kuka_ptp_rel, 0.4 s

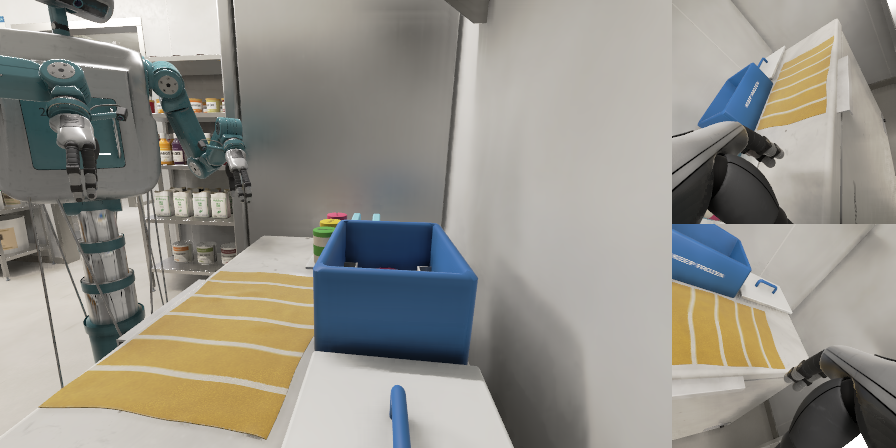R joints 81 7 -92 91 -139 84 -93, 490 43 211, 0 0 -100, 100 0 0, 96, tips 15 -12 123, 21 106 124, 4 106 125. L joints -22 18 29 139 34 -83 -4, 294 369 145, 0 0 -100, -100 0 0, 96, tips 15 12 123, 21 -106 124, 4 -106 125. Torso joints 439. Base. Camera 1229 112 292, -81 53 -24, 54 84 0

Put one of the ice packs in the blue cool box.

R: PTP_REL {A1 0.03, A2 -0.05, A3 -0.01, A4 0.20, A5 -0.04, A6 0.20, A7 0.16}
L: PTP_REL {A1 -0.22, A2 -0.06, A3 0.23, A4 0.09, A5 0.19, A6 0.12, A7 -0.11}
SET_base({forward 57.3, left -23.3, turn_left 6.18})
